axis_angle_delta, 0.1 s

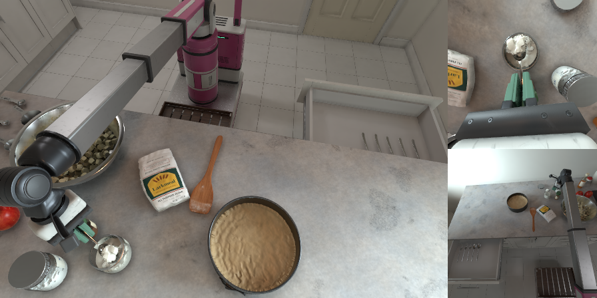R 1176 52 273, 16 26 -95, 92 -40 4, 6. Camera 1256 385 857, -54 -8 -84, -19 98 2

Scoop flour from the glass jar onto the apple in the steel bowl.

position: -1.0 -0.6 1.5; rotation: 0.68 -0.49 -0.54 11.1; gripper: 0.0
